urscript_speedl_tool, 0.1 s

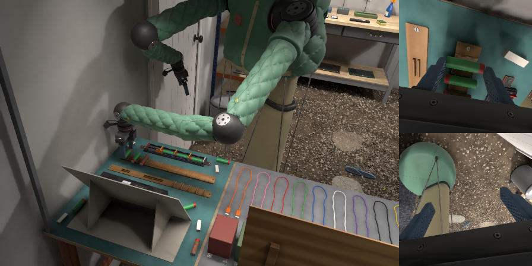R -42 918 1802, 24 96 15, -37 -5 93, 110. L -281 959 1224, 0 100 0, 31 0 95, 64. Base. Camera 1004, 3 57 82, 100 -6 0

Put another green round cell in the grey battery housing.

speedl(in_tool([0.000, 0.000, 0.000, 0.00, 0.00, 0.00]), a=5) # right
rq_move(0) # right
speedl(in_tool([-0.056, 0.042, -0.086, 0.01, 0.01, -0.75]), a=5) # left
rq_move(130) # left
set_base([0.000, 0.000, 0.00])
